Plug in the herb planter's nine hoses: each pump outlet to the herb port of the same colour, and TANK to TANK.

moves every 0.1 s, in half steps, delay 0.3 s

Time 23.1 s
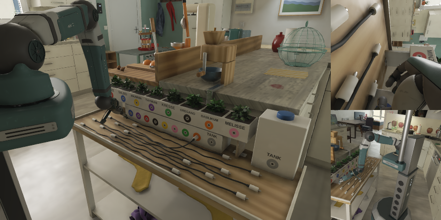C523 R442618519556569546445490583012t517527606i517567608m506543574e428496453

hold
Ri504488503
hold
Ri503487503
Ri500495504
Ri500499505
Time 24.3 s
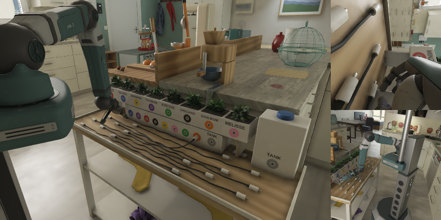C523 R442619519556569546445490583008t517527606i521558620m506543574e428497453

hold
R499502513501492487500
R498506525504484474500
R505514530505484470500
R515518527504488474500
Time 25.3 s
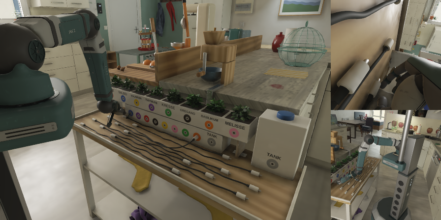C523 R444622526564555554435500576013t517527606i521567626m506543574e428504454

R486500479494506518500
R485500475492510525500i500501500
R487498474490512527500
R492500484494508518500
R497500495498504507500i501500499
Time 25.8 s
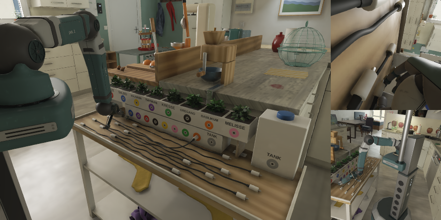C523 R442623522562559552437498577013t517527606i521567625m506543574e428504454

Ri501499499
Ri501498499
hold
R511496501493504504500i500497501
R526490504486510510500
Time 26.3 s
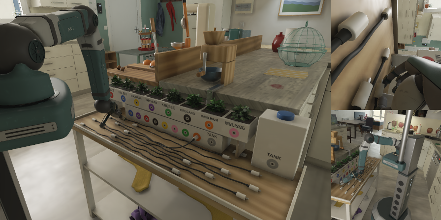C523 R440623518557569546443493582013t517527606i521568625m506543574e427500454

R536492497486518518500i500499501
R537496483489524523500i500501500
R527502477492526527500
R516502482495526528500
R500502484497524530500
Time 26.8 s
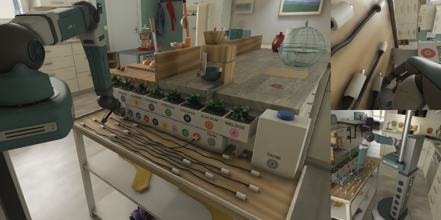C523 R444623518554575537449495586012t517527606i522565626m506543574e430497453

R488500484499522529500
R478500487499520527500i499501500
R473500490499520527500
R471500493499520527500
R471500493500520527500
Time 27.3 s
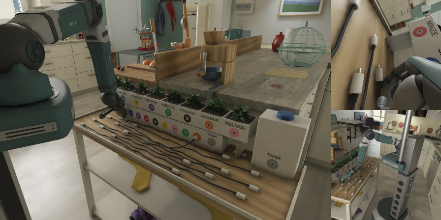C523 R446624512538590522473488596012t517527606i521567625m506543574e432493451

R480490495504520524500
R495476495504522524500
R503476497502516516500
R502488500
hold
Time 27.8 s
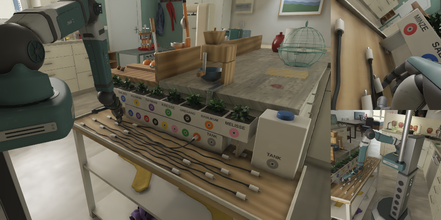C523 R439623510521596518492483598013t517527606i520568626m506543574e430491451

hold
R501492498502518518500i500505500
R500488494503536536500i496511488
R499486494503542545500i495510482
R499488494502542543500i496505484
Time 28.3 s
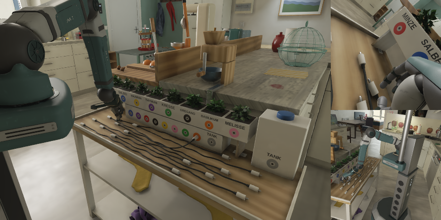C523 R439620510515597517501482598013t517527606i520568626m506543574e431488450

R499488494502544543500i499497492
R499488494503544545500i501491498
R498488492502544543500i501495500
R498490492504542540500i501495500
R499494496502526526500t500500499i500498499
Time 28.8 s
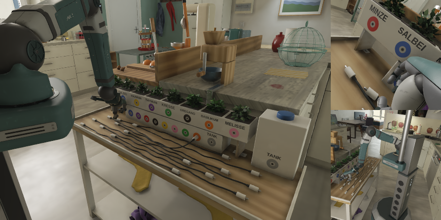C523 R437617509486597520541487590017t517527606i516576608m506543574e432485449

R501498498500510510500t500508497i501491496m500500497
Rt500501499i501496499m500500499
Rt501508497i502490497m500500497
R500502502t500496502i499503503m500500502
R499522513503502503500i499504502
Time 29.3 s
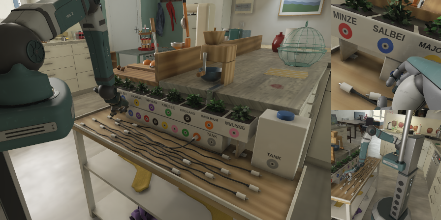C523 R436615508467590529566500575011t517529605i517567606m506543574e432483448

R500542523505506505500
R500550523505506505500
R500544516503504503500
R500536508502502501500
R500528502
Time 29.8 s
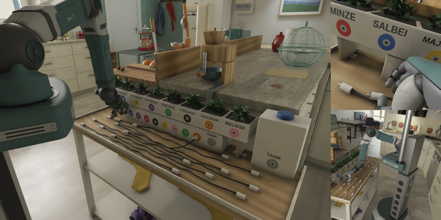C523 R436619511466589531568500573011t517528606i518566608m506543574e433488450

R500516500
hold
hold
R502502500
Rt500505500i501495500
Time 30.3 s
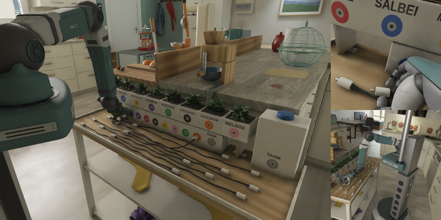C523 R436628513465588533569500572012t518528606i517567608m506543574e433497452

hold
Ri500495500
Ri500495500
Ri500495500
Rt499500500i500499500
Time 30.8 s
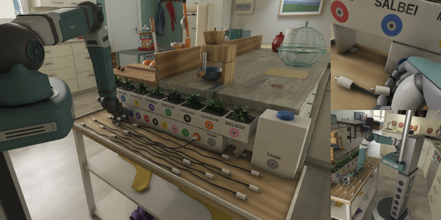C523 R436628513465588533569500572008t518530606i518563608m506543574e433498452

Rt500509496i502490495m500500498
Rt502521488i505480486m500500497
Rt504529480i507473479m500500497
Rt503529480m500500497
R498494499t503526483i506476483m500500497
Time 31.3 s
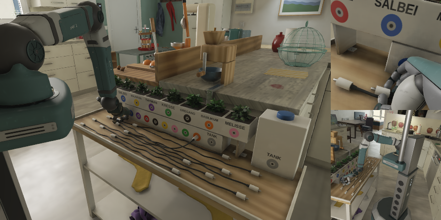C523 R436628513465588533569500572004t518532606i518559608m506543574e433498452

R495482495t502523486i505478485m500500497
R494470493t501520488i504481487m500500497
R494466493500500500500t500516491i503484490m500500497
R494472493t500514492i503485491m500500497
hold
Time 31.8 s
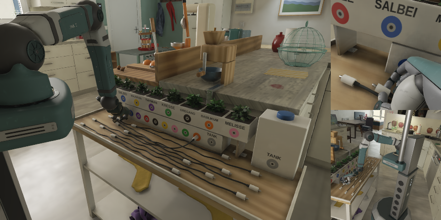C523 R436626512465588533569500572001t520535606i518557608m507543569e433496452

R498496499m500500497
hold
hold
Rm500501499
hold
